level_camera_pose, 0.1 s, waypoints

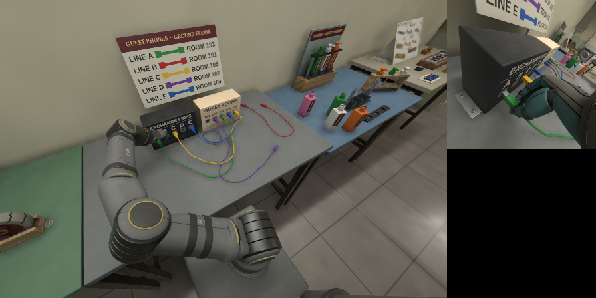R -271 514 481, -20 96 22, 73 0 68, 8, tips 14 26 105, 18 50 105, 5 43 107. Base. Camera 579, 0 75 66, 100 0 0
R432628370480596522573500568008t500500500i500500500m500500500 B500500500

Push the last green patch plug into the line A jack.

R433628369480596522573500568000t501521493i500490496m499491495
